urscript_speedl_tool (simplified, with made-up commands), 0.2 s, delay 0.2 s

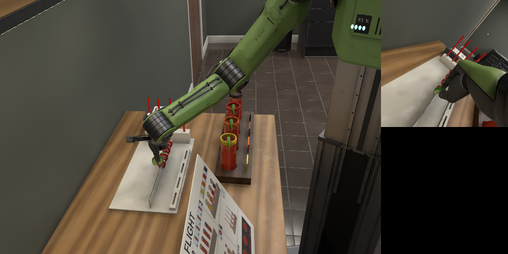R -151 699 903, -4 100 5, -10 -6 99, 0, tips 15 38 124, 17 55 125, 7 44 67, -10 41 59. Base. Camera 1644, -3 55 84, 100 6 0

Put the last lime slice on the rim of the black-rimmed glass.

speedl(in_tool([-0.012, -0.001, -0.046, 0.04, 0.12, -0.72]), a=5)
rq_move(254)
set_thumb([0.000, 0.000, 0.000])
set_index([0.000, 0.000, 0.000])
set_middle([0.000, 0.000, 0.000])
set_ring([0.000, 0.000, 0.000])
set_base([0.000, 0.000, 0.00])
